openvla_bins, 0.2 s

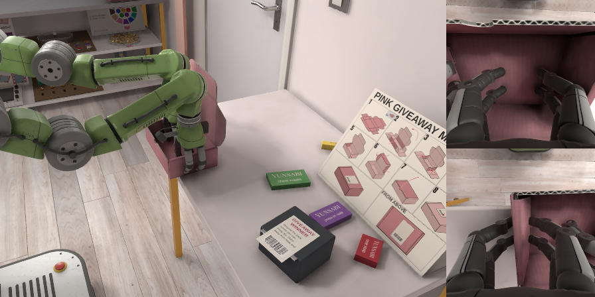R -94 47 1089, -4 78 62, -44 -57 69, 19, tips 19 -15 145, 18 20 145, -18 20 145, -18 -15 145. L -139 -20 1195, -1 82 58, -43 -52 74, 52, tips 18 34 146, 18 -34 147, -18 -34 146, -18 34 146. Base. Camera 1434, 2 -82 -58

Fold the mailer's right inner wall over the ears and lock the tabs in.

129 128 127 129 127 129 0 128 129 127 128 126 127 128 126 127 128 130 127 128 128 128 128 128 128 137 128 128 128 128 128 128 128 128 128 128 128 128 128 128 128
